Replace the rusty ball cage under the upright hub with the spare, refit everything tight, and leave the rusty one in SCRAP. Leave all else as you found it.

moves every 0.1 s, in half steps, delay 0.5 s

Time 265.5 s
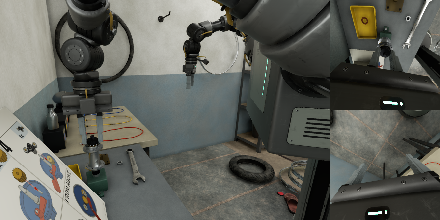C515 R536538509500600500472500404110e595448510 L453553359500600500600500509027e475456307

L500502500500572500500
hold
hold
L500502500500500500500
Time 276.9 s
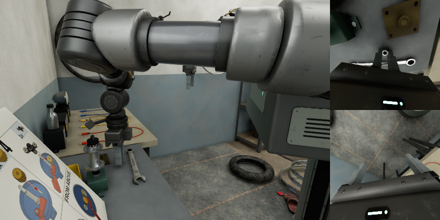C515 R536538509500600500472500404110e595448510 L462583388500600500497500600016e470490332

L489440468500390500500e507446468
L489442466500390500500e509450466
L490444464500392500500e509456466
L488448459500392500500e510458462
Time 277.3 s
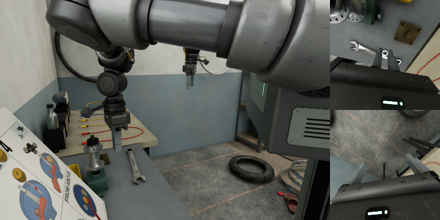C515 R536538509500600500472500404110e595448510 L461568384500600500435500576016e470478327

L488450455500392498500e512456460
L486452449500392498500e512462456
L484454447500394500500e514464455
L484468445498408500500e510476454
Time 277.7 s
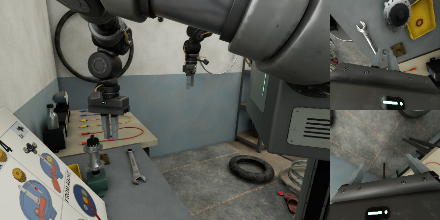C515 R536538509500600500472500404110e595448510 L459556377499600500400499506016e472467320

L486484449498426500500e502492458
L489506466500446500500e495510470
L495522484500466500500e493518486
L498520496500484500500
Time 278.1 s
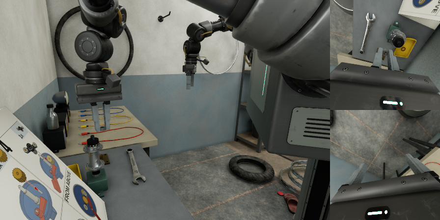C515 R536538509500600500472500404110e595449510 L455546367500600500425500434016e475459310

hold
hold
L502498500500500500500
hold
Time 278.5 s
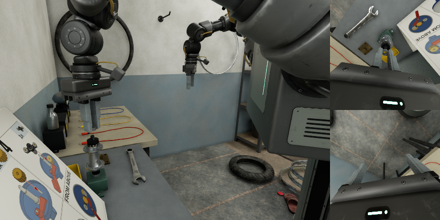C515 R536538509500600500472500404110e595449510 L453546359500600500459500409016e474459303

hold
L500502498
L500504498
L500506498
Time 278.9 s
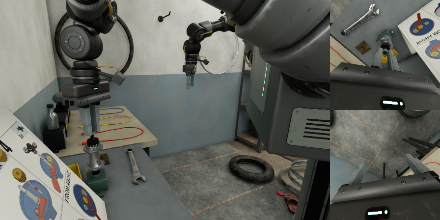C515 R536538509500600500472500404110e595448510 L453546359500600500461500408016e474460303

hold
L500504498
L502502500
hold
L502500502
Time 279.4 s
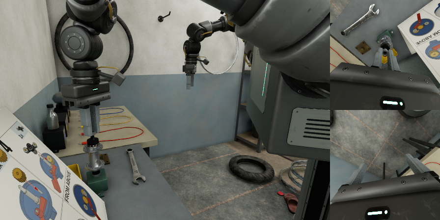C515 R536538509500600500472500404110e595448510 L453547359500600500461500408016e474460303

L500502502
L498502500
L498504498
L500504498
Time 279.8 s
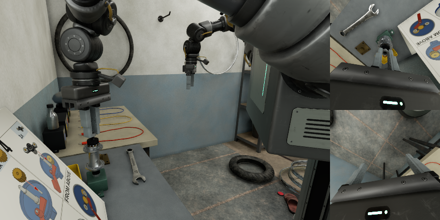C515 R536538509500600500472500404110e595448510 L453548359500600500461500408016e473461303

L502506500
L500508500
L500506500
hold
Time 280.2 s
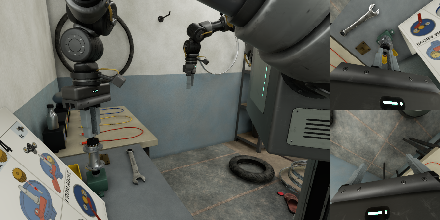C515 R536538509500600500472500404110e595449510 L453548359500600500461500408016e473461303

hold
L500502498500548500500
L500502498500596498500e506484506
L500502498500618500500
